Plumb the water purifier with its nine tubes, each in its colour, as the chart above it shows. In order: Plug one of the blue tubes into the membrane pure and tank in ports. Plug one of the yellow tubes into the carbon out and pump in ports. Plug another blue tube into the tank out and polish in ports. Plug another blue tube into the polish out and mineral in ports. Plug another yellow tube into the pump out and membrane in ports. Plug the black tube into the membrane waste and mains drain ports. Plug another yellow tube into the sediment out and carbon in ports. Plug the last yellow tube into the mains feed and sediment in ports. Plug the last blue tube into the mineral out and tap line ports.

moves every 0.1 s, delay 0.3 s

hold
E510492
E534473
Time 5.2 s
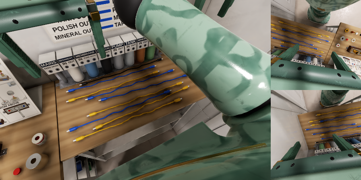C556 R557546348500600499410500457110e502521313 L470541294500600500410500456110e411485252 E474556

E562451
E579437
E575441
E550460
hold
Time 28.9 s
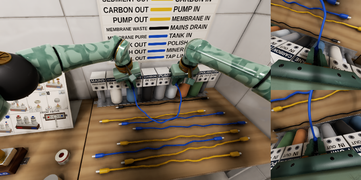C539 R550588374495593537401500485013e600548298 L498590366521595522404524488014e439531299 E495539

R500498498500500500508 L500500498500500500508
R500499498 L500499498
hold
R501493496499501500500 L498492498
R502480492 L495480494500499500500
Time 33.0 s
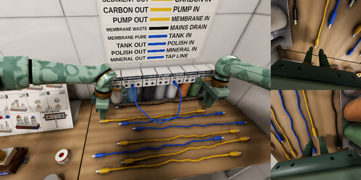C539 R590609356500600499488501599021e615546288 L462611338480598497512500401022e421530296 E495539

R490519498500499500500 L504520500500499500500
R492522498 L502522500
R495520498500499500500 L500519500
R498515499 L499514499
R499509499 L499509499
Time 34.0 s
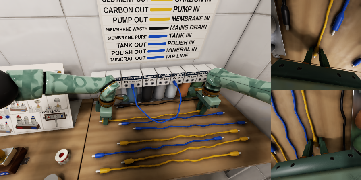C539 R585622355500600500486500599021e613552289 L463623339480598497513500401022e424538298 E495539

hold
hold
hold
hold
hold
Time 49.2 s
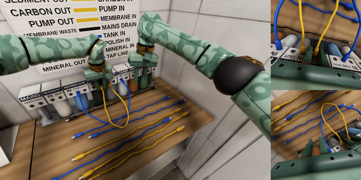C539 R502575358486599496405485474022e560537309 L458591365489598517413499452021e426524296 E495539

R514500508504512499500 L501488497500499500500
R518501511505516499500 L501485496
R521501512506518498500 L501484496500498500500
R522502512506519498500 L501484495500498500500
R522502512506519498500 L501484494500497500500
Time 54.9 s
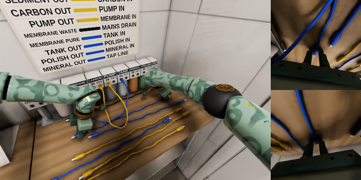C539 R545620381546585526451500587013e560557308 L438622320463592485548505413014e408533292 E495539

hold
R500487498500498500500 L501487500501502500500
R500473496500495500500 L504472498501504500500
R503459488500491501500e537472502 L510457492502509501500
R507455478499488501500 L515452483503513502500
R514460468499485500500 L521458474504516502500
R518469460498482500500 L526468466504518502500
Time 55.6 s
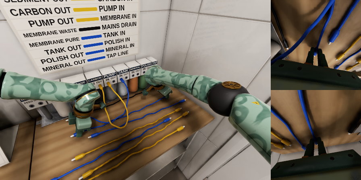C539 R545613379544585528446500584013e569550308 L439615319463592488545506411013e407525290 E495539

R520478456498481500500 L530477464504519502500
R520481456499481500500 L532481465504519501500
R516480461499482501500 L534480473504519501500
R511475467499482501500 L537475483504519500500
R504469477499482500500 L540469498504519500500
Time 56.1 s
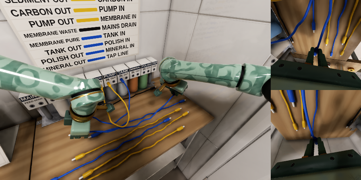C539 R553596362534585540423500564013e599540299 L451597305459591508515515402013e412512288 E495539

R497465486499482500500 L541466511504519500500
R489466497499482500500 L540467525504519499500
R483470507500482501500 L537471535505518498500
R478478516500482501500 L533479545505518498500
R475484522500482500500 L529486551505518498500
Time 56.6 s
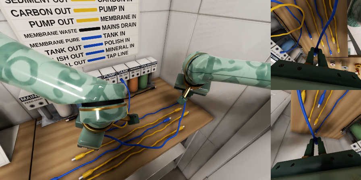C539 R555582349519585549407500536013e611535290 L471583303465590527481522404013e426501286 E495539

R474491527501482500500 L525492556505518497500
R473495530501483501500 L521496558505518497500
R472500532501483501500 L518501558505517497500
R471502534501483500500 L517504559505517497500
R471506534501483500500 L515508559504517497500
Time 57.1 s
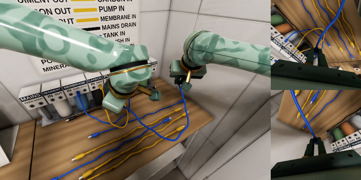C539 R544573359503586551400500504013e604536296 L487574327479588543453530417013e432502288 E495539

R471509535501483501500 L512512558504517496500
R471515535502482501500 L509517556504518496500
R472520535502482501500 L506521553504518496500
R477524530501485500500 L501524544504516496500
R483524524501488500500 L497524533504513497500
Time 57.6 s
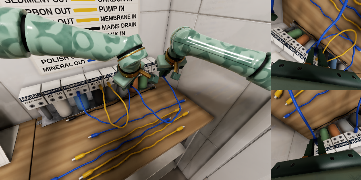C539 R528576377487586549403500474013e590542304 L495578357498586551432537436013e435515295 E495539

R489518515502492500500 L496519521503508498500
R494512509501495500500 L496513511501505498500
R498507504 L498507505
R498503501500499500500 L498504502
hold
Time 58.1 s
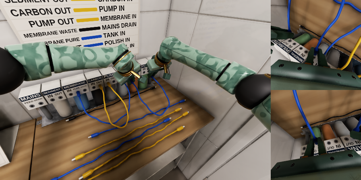C539 R519586389476586546412500453013e577549307 L496589375514583554422543455014e434529298 E495539

hold
R501499500
hold
hold
hold
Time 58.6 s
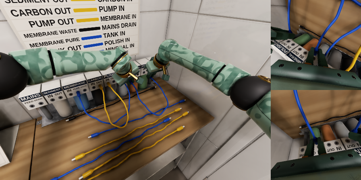C539 R518588390475586545413500451013e576549307 L495590376516583553421543456014e434530298 E495539

L500499499
hold
R500499499
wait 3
R495499507500499500500 L497499505499501500500
R490499513500498500500 L493499511498502499500
R488499514500498500500 L492500512
R492499512 L492499511
R494498511501500500500 L494498510
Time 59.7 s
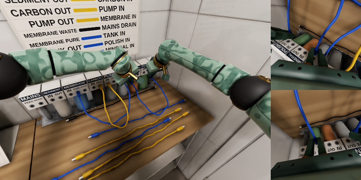C539 R517588392474586544413500450013e571549308 L494590378516584552421543456014e434531299 E495539

R494499511 L494499511501500501500
R493499513502501500500 L493500512
R494499512503501501500 L493500512502500501500
R495499510 L494500511
hold
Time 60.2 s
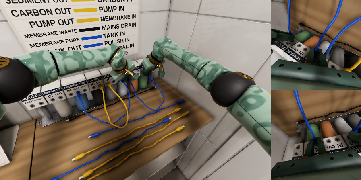C539 R513588398474586543414500449013e558547309 L491590383517584551421542456014e437534300 E495539

R499499503 L499500502
R501499499502500501500 L501499498501500500500
R502499498501500500500 L501499498
L501499498
hold
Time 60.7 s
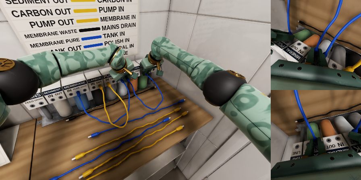C539 R512588398474586544414500449013e560547309 L490590384517584552421543457014e436533299 E495539

hold
hold
hold
R501499498
hold
hold
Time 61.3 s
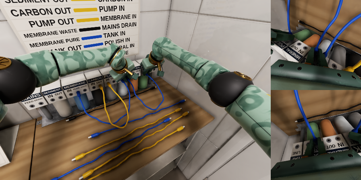C539 R513588398474586544414500449013e561547309 L491590384517584552421543457013e436533299 E495539

R502498498500500500510 L500499498500500500510
R502498498500500500508 L500499498500500500505
hold
hold
hold
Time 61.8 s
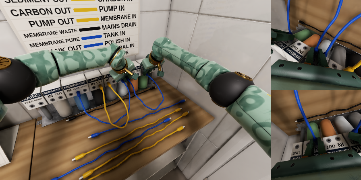C539 R513588398474585545414500449013e562547309 L491591383517584552421543457019e436533299 E495539

hold
R501497497 L500497498
R503489493500501500500 L498489493
R507478488500502500500 L496479486500499500500
R513470484499507500500e527485498 L492471477499495501500
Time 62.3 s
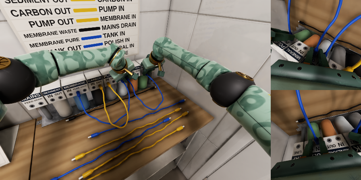C539 R513588398474585545414500449021e563547309 L490590383517584552421543457018e436533299 E495539

R516470484498511500500 L488471472498490502500
R515480489498511500500 L485478471497485504500
R512490494499509500500 L483488470497483504503
R509496496499508500500 L482494470496482504500
R508496496499508499500 L480496469495481504500
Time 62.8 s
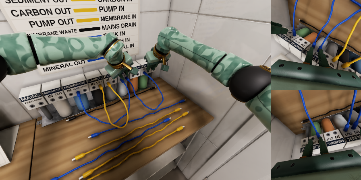C539 R520576391480586547408500461021e574542308 L486578373508585552426540446018e428520296 E495539

R508497496499507499500 L481496468495481505500
R508498496499507500500 L481498468495481504500
R508499496499507500500 L481499468495481504500
R508498497500507500500 L480499468495481503500
R508498496500506500500 L480498467494481503500
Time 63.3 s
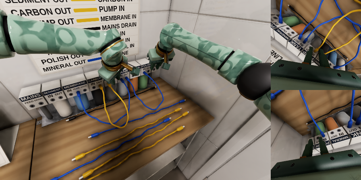C539 R524575390487587548403500474021e577540307 L476576357486588545445531423021e426510291 E495539

R508498496499506500500 L481499467494480503500
R508499496499507500500 L482501467494480502500
R509499496499508499500 L482502468494481502500
R511499495499509499500 L482504468494481502500
R512499494499510500500 L483506468494481501500
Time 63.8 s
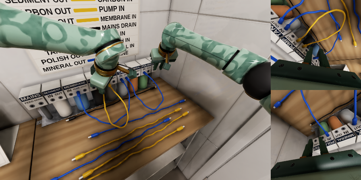C539 R528574388493587548401500486021e579539307 L466576340469590530473522406021e424504288 E495539

R514499494499512500500 L485510470493481501500
R516499493499514500500 L486513472493481500500
R519499491498516500500 L488519475494482500500
R522499490498518500500 L490524479495484500500
R523500490498519500500 L494528486496487500500
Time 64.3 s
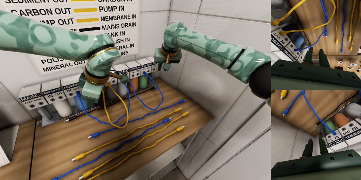C539 R535574386503588548400500506021e583538306 L458580325461592508505511401021e420504287 E495539

R523501490498519500500 L497531493497490499500
R523502489498519500500 L499531497497492499500
R522504489498519500500 L500529498498493499500
R522507489498519501500 L501527498499494500500
R521510490498519501500 L500525498499495500500
